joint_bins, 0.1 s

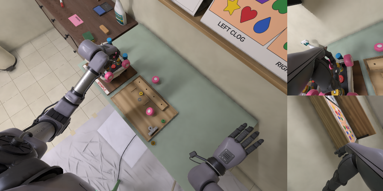R joints -26 0 136 123 21 -151, 444 -255 299, 75 -49 -44, 58 16 80, 96, tips 15 -12 123, 26 105 124, 5 106 125, -16 106 122, -40 102 103. L joints 6 28 105 20 -74 17, 511 425 195, -1 -1 -100, -98 -17 1, 9, tips 15 -29 109, 22 -60 110, 5 -45 64, -12 -43 57, -28 -39 52. Torso joints 602. Base. Head 33 69. Camera 207 30 869, 30 20 -93, 54 -84 0

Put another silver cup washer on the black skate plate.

128 128 128 128 128 128 255 128 128 128 128 128 128 128 128 128 128 128 128 128 128 128 138 130 110 125 133 134 0 128 128 128 128 128 128 128 128 128 128 128 128 128 128 128 128 128 128 128 128 128
